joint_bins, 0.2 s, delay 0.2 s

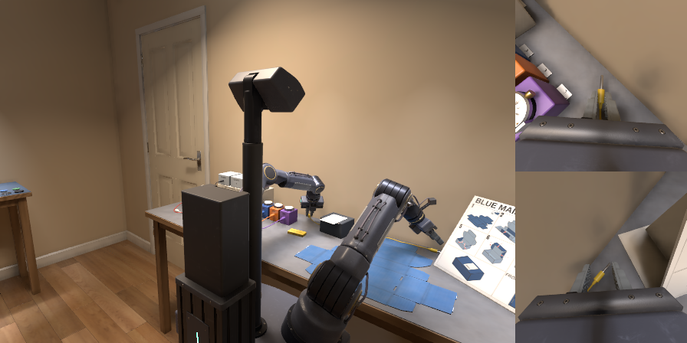R joints -5 55 -5 54 -63 55 79, 735 -336 63, 45 -55 -71, -77 -64 0, 39. L joints -2 56 11 54 -61 61 69, 723 244 39, 41 35 -84, 65 -76 0, 12. Torso joints 370. Base. Camera -585 -477 560, 76 62 -20, 64 -77 1

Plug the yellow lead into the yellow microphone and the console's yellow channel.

127 128 128 130 127 126 130 92 128 128 128 128 128 128 128 1 128 128 128 128
